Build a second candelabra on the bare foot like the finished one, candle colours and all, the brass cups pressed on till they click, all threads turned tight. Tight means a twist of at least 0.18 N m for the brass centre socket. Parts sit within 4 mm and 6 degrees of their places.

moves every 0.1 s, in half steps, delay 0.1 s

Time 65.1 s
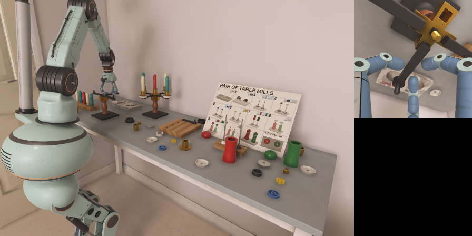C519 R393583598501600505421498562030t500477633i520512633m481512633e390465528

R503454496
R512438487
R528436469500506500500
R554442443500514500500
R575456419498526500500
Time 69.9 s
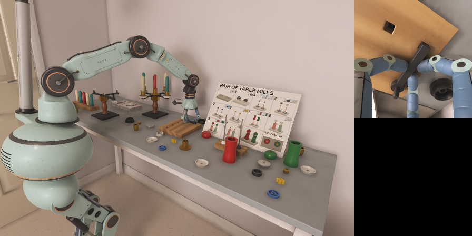C519 R521611552500600501562500578016t500483631i513508631m487508631e454506517

R500496500t500511494i491492493m509492493
R500488500t500512494i494492495m507492495
R500480500i492492494m506491495
R500478500i492492493m506491494
R496474499
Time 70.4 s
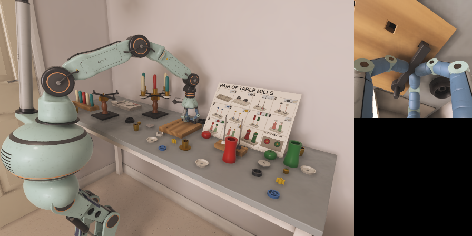C519 R521609552500600500562500578009t500484632i507508629m493508630e454505517

R488464498
R468454496500502500500
R439442492500506500500t500512492m504490494
R411436488500516500500
R395434486500528500500i494491492
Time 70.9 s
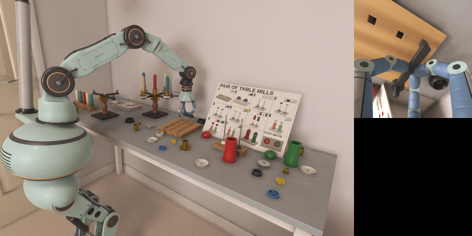C519 R514599551500600501564499577008t500484632i506508629m493508630e447493515

R387436485498538502500
R381438486500544502500m503489494
R381440488500544502500
R378440490500544502500
R378444494500544502500m503489495
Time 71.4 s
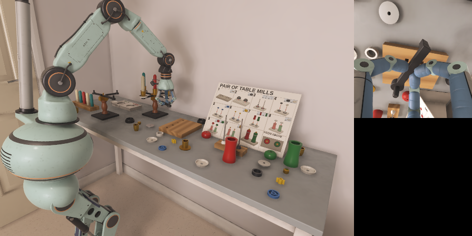C519 R483582547501600501586499551008t500484632i506508629m493507630e425467509

R377446498500546502500
R376450504500546502500m502488495
R375454514500544502500
R372462521500544502500
R371472529500546502500m501488496
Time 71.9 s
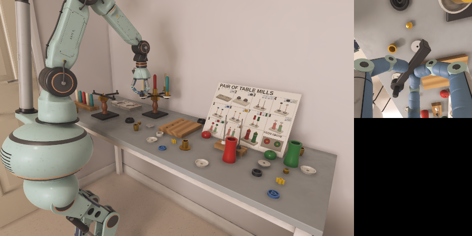C519 R450568547501600501599498513008t500484632i506508629m493507630e401453498

R372480537502546502500
R373490542502544502500
R373498544501544504500
R373506548501546504500
R372510552502544502500t500512491i495491492m500488497
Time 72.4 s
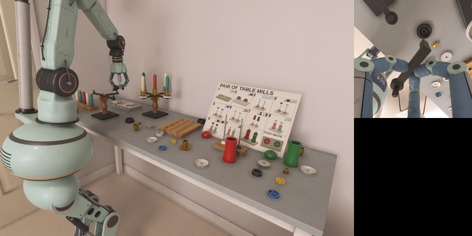C519 R416564557501600500596499472008t500484632i506507629m492507630e390449492

R374516552500542502500
R378522550500538502500
R389532546502526502500
R410538536502516502500
R442538525
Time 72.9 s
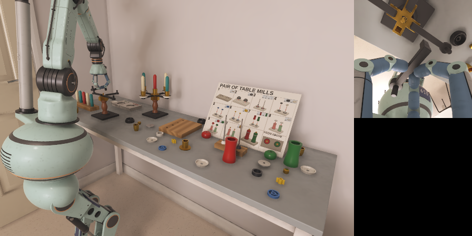C519 R384570569502600500581498441008t500483632i505507629m492507630e387452503

R472530512
R491516505
R498504502t500513491i496490493
hold
hold
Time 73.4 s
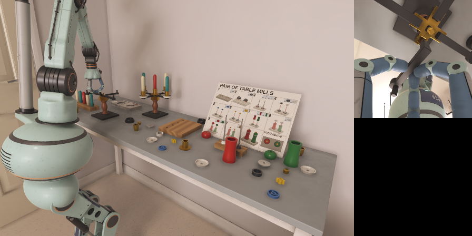C519 R377576573501600500579499438008t500483632i506507629m492507630e385454510

hold
R502500500496498503500
R502502500493496507500
R502506502491494509500
R500508502491494509500
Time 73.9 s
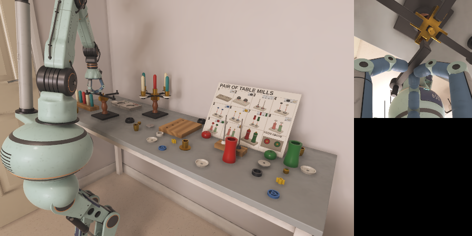C519 R377576573498600498580500439008t500483632i506507629m492507630e385455511

R500510500t500513490i496490492m499489497
R500512500
R500512498
R500512498
R500512500498500502500
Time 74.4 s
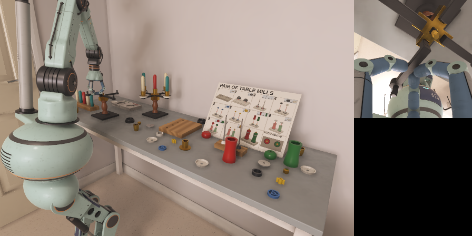C519 R377579573495600493581500442008t500483632i506507629m492506630e386457515

R500512502496500503500
R502512502494500503500i497489493m499490498
R502512500494500503500
R502508500
R500502500500500502500
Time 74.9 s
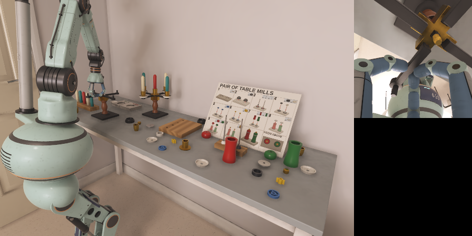C519 R377582573492599489581500442008t500483632i506507629m492506630e386459519

R500500500
hold
hold
hold
hold
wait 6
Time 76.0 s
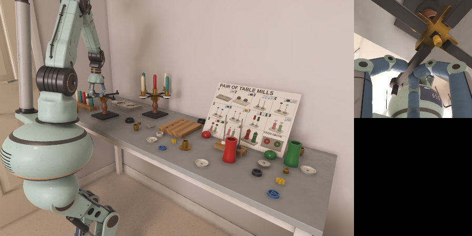C519 R377583573492599489581501442008t500483632i506507629m492506630e386459519

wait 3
Rt500514489m499491499
Rt500514490i497490493m500493499
Rt500507495i498496497m500497499
Rt500499500i501500500m500500499
Rt500497500i502501500m498501500
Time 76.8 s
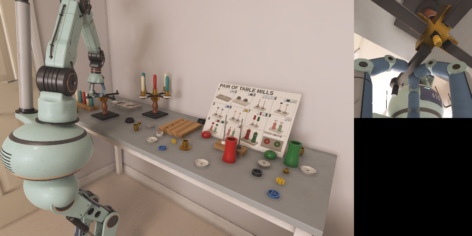C519 R377583573492599489581501442009t500483632i506507629m492507631e386459519

Rt500495500i504502500m496502500
Rt500493501i510504502m491504501
Rt500496501i511504503m491504502
Rt500499500
Ri505501502m496501501
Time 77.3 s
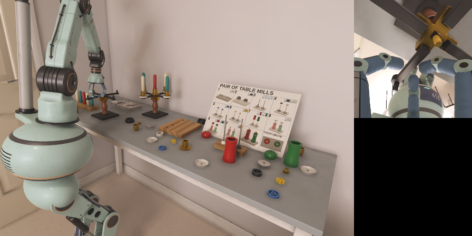C519 R377583573491599489581501442026t500476633i516511631m483511632e386459519

hold
Ri502500501
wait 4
R500490500
R500472500
R507456495
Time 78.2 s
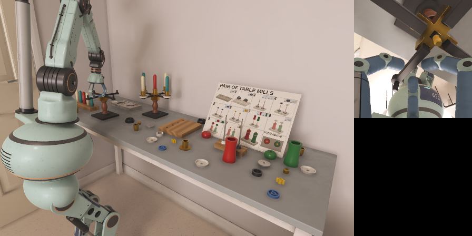C519 R377582573491599489581501442030t500477632i519512632m481511632e386459519

R516448484
R539446465500498498500
R564446444500494498500
R584458428502492498500
R595480424503490496500
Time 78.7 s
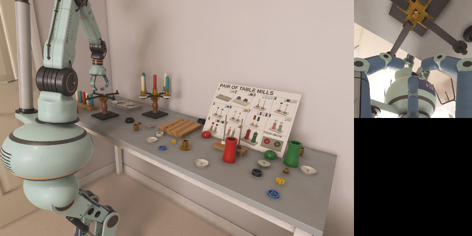C519 R385569566492599490582501443030t500477632i519512632m481511632e388452504

R603502425503488496500
R606518429503486496500
R608528432505486495500
R606534431505486495500
R606538429505488495500
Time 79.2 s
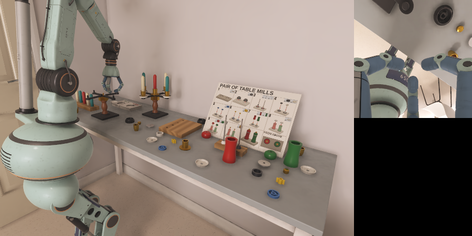C519 R412569546495600494588501452030t500477632i519512632m481511632e390449491

R606538433503488496500
R606538433503486496500
R606538433505486495500
R602538435505488495500
R595536438503490496500
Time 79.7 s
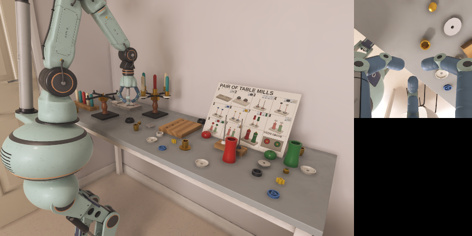C519 R440579528498600499593501463030t500477632i519512632m481511632e398451493

R577530450501494496500
R555520467
R531512480500498498500
hold
R502502498
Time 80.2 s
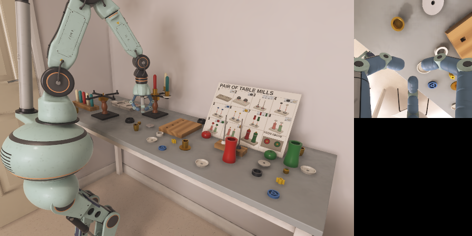C519 R458585517499600501595501468030t500477632i519512632m481511632e409455495

hold
hold
Rt500497503i503501503m497502503
Rt500484512i515508512m485509512
Rt500466516i533519516m467519516
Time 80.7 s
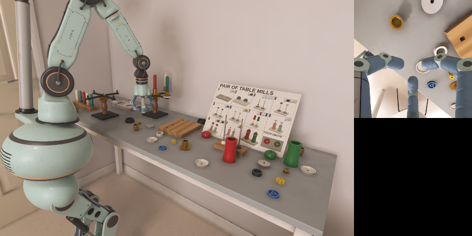C519 R458586517500600501595500468034t500475634i521512634m479512634e410455495

Rt500453511i540523511m460523511
Rt500463503i534520503m466520503
Rt500474498i522513498m478513498
hold
hold
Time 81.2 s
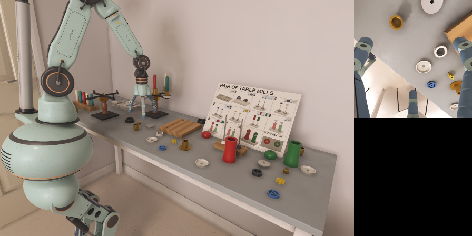C519 R458586517500600501595500468142t500421648i568539648m432539648e410455495

hold
Rt500501500
R507502495t500513500i490494500m510494500
R515504490
R527506481500498500500t500510499i491495499m509495499
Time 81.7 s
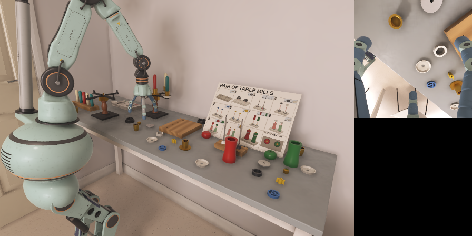C519 R459586516500600501595500468134t500425648i565537648m435537648e410455495

R536508474t500506499i492495499m508495499
R547512468498496500500t500506500i491495500m509495500
R558514461498494500500t500505500i490494500m510494500
R564516456500492500500t500506500i490494500m510494500
R567516452500492500500t500507500i490494500m510494500
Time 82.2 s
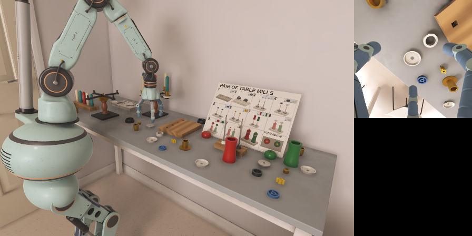C519 R471589508499600500596501472104t500437647i551529647m449529647e418458494

R567516452500492498500t500508500i490494500m510494500
R567516454498492498500t500508500i490494500m510494500
R567516454498492500500t500508500i490494500m510494500
R567516452500492500500t500509500i491495500m509495500
R567516452500492498500t500509500i495497500m505497500
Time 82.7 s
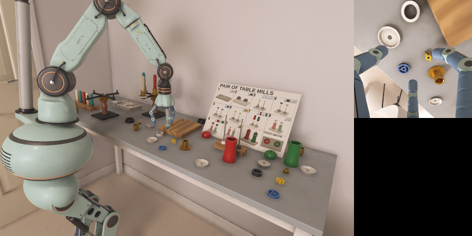C519 R489593495499600500598501480074t500449647i536521647m464521647e431465491

R565518454498492498500t500512500i496498500m503498500
R564518456498492498500t500501500m502499500
R560516460500492500500t500505499i490495498m510494498
R551514466500494500500t500505500i499500500m501500500
R540512471500496498500t500509498i492495497m508495497
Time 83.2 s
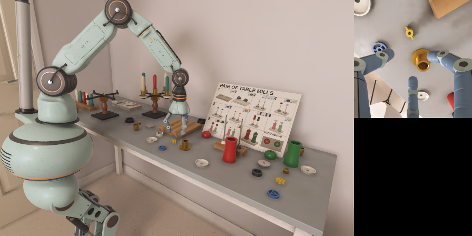C519 R506598483499600501599501487054t500459646i528516646m472516646e443474485

R529510480t500504500i504502500m496502500
R518506486m496502501
R509504493t500499501
hold
hold
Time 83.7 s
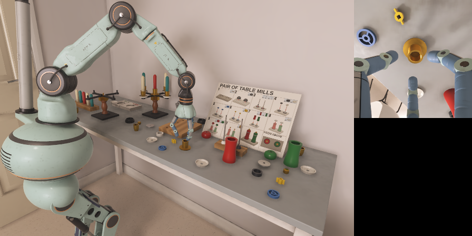C519 R512600479500600501599500488055t500464646i530518646m469517647e448478482

R500498502
hold
hold
R504516503t500505500i497498501m505497500
R506532503
R506544503t500505500i496498500
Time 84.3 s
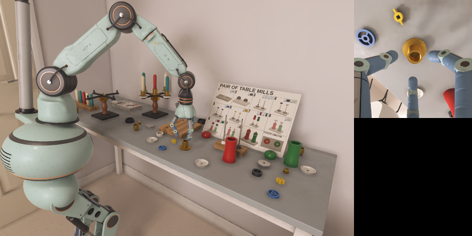C519 R512600479500600501599500488054t500465647i530518646m470517647e449479483

R504548501i496498499m504498499
R500538500t500509498i489493496m511494496
R500524500t500501500i499499500m500501500
R500510500t500498500m497502501
R500504500t500496501
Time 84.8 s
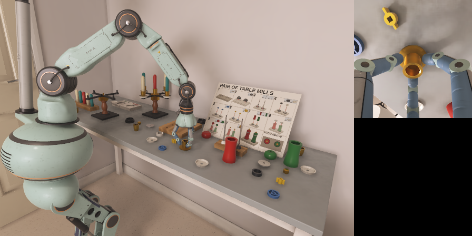C519 R513611480500600501599500488034t500474646i522512645m479512645e454485483

hold
Rm499500500
Rt500505500i496498500m504497500
hold
Rt500505500i496498500m504498500
Rt500505500i496498500m504498500
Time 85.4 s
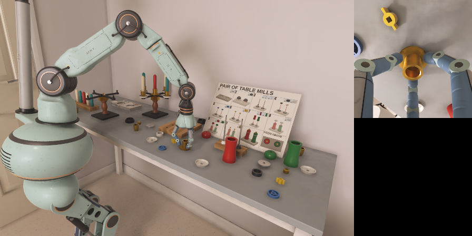C519 R513611480500600501599500488037t500474646i523513646m477513647e454485483

Rt500505500i496498500m504498500
Rt500505500i496498500m504498500
Rt500499500i496498500m504497500
R500500500t500499500i501500500m502499500
Rt500506498i494497497m506496497
Rt500512496i488493494m512493494
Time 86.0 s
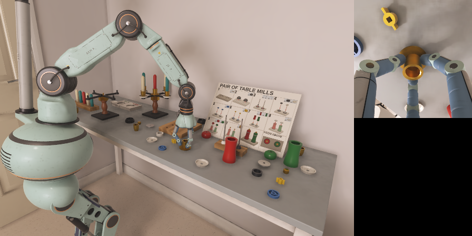C519 R513611480500600501599500488028t500477647i519511647m481511647e454485483

R500498500
R498480502t500509496
R491456507498498500500m512493494
R471432522498488500500t500510496i487492494m514492493
R448416540500474500500t500511495i486492493m515492492
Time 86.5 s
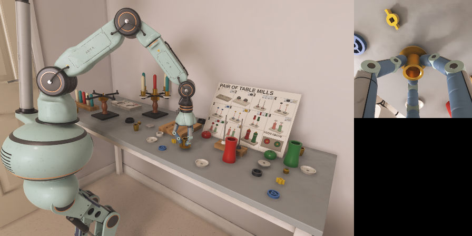C519 R512607480500600500599500489025t500480646i518511646m482510646e451482483

R428418555500448502500t500512494i485491492m516491491
R419430564500424502500
R415440565500410502500
R415448563500404502500i484491492
R415452565500402502500
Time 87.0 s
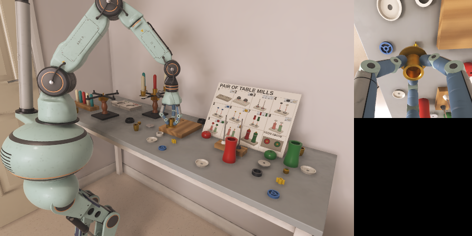C519 R494588494501600500591499541024t500480646i518510646m483510646e431465489

R417456566500404502500
R417458566500404502500
R415456565500402502500
R415456565500402502500
R414458567500402502500
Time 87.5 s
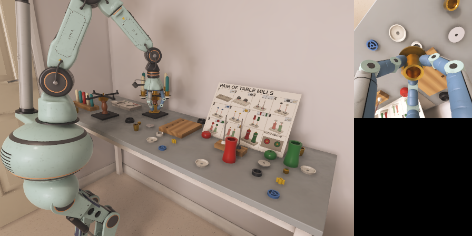C519 R471576512501600500524500597024t500480646i517510646m483510646e410454492

R414460567499404504500
R414460567499404504500
R412458567502402502500
R412460567502402502500
R412464567500402502500
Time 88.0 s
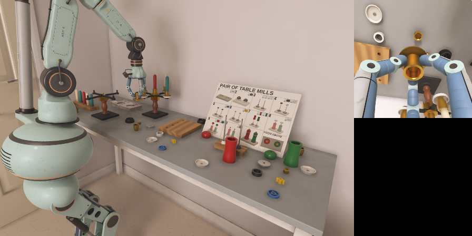C519 R448565530500600499438501579024t500480646i517510646m483510646e393449488

R412468569500402502500t500512495m516492492
R410478571502404502500
R410486573502404502500
R408494572500404502500
R406502572500402502500
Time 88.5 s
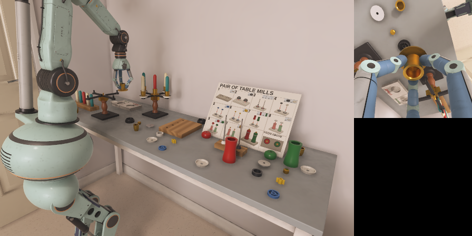C519 R424558548501600500400501500024t500480646i517510646m483510646e388448485

R406510572500402502500
R408514572500404502500
R408520572502404502500
R406524572502406502500
R406528570502420502500
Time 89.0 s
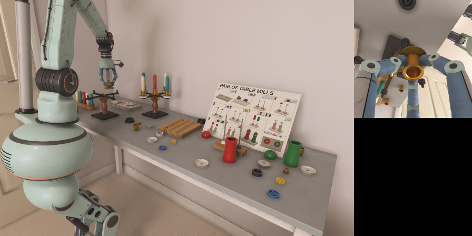C519 R399561566501600499438500421024t500480646i518510646m483510646e389450496

R408530568502438502500
R428526555502464502500
R453520538500484502500
R477510519
hold
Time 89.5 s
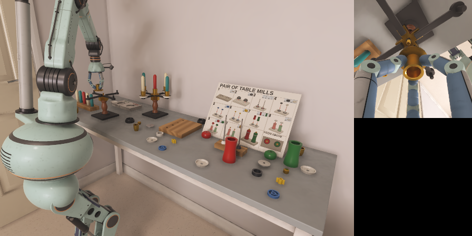C519 R379567582501600499482499402024t500480646i518510646m483510646e385455511

hold
hold
R508500503
R515500506
R523502511500500498500
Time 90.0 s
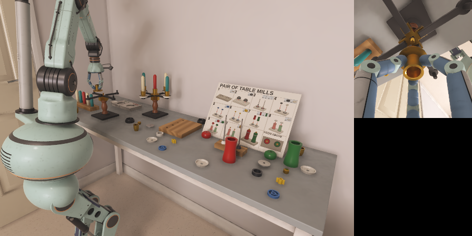C519 R379568582500600499482499402024t500480646i518510646m483510646e385455513

R529506512498500498500i483492491m516493492
R525508509498500498500
R519510507
R510510503
R504510501
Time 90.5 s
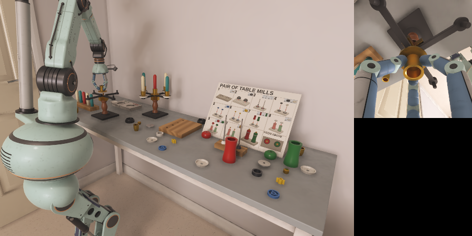C519 R385570585501600499482499402024t500481646i517511646m483511646e387457515

R500508500
R500508500
R500508500
R500508500
hold
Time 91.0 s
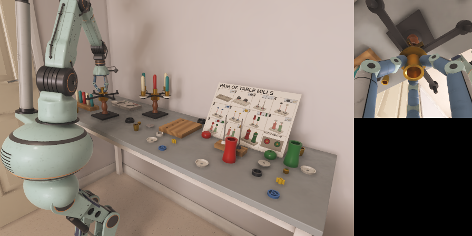C519 R385572585502600499482499402024t500481646i517511646m483511646e387458517

hold
hold
R500498500500524500500
R500498500500550500500
R502498500500578500500
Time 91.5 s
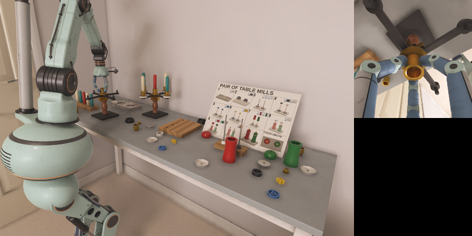C519 R385573585501600499475499403024t500481646i517511646m483511646e387458518

R502498498500600500500
R500498498500610500500
R500498498500612500500
R500498498500612502500
R500498498500612502500
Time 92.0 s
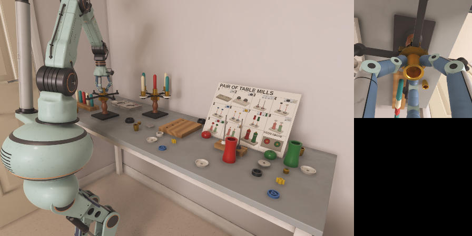C519 R385573585500600498409499458024t500481646i517511646m483511646e387458518

R500498498500612500500
R500498498500612500500
R498498498500614500500
R498498498500612500500
R498498500502612500500
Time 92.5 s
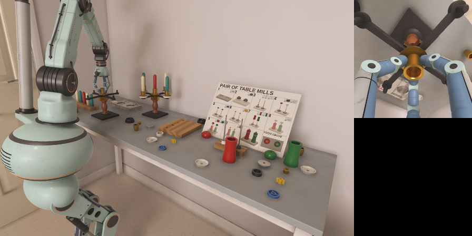C519 R385573585498600499418499558024t500481646i517511646m483511646e388458517

R498498500502610502500
R498498500502612502500
R498500500500612502500
R498498502500610500500
R498498502500612500500
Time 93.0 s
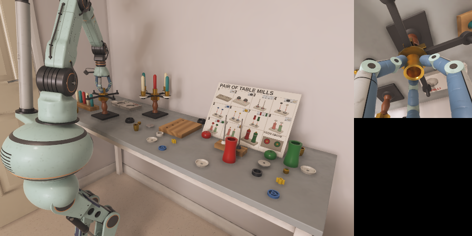C519 R385573585498600502508498600024t500481646i517511646m483511646e388457516

R498498502502612500500
R498498502502612500500
R500498502502612502500
R500500502502612502500
R500498502500612500500
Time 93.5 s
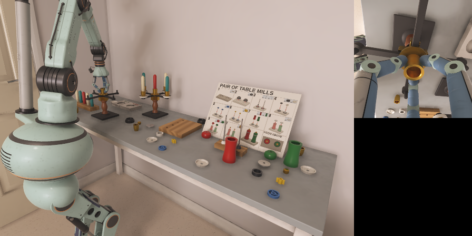C519 R385573585500600503585498552024t500481646i517511646m482511646e387457515

R500498502500612500500
R500500502500610500500i482493491m517492492
R502498502502610500500
R502498502502612500500
R502500500500608500500
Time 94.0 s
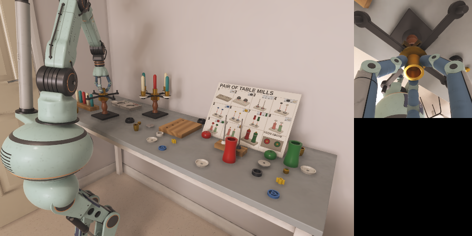C519 R385574585502600501588498453024t500481646i517511646m482511646e387458516

R502500500500590500500
R502498500500566500500
R500498500500536500500
hold
hold
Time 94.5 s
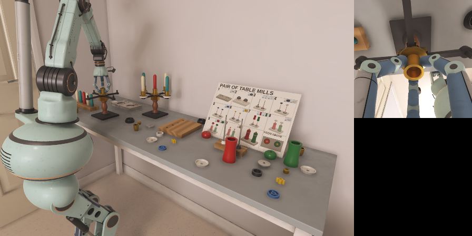C519 R385573585503600499526499404024t500481646i517512646m482511647e387458517

R500500500t500508497i487494494m514494494
Rt500503499i495498498m505498498
Rt500499500i501500500m499500500
Rt500497500i503502500m497502500
Rt500495500i504502500m496502500
Rt500493500i506502500m495502500
Ri504501500
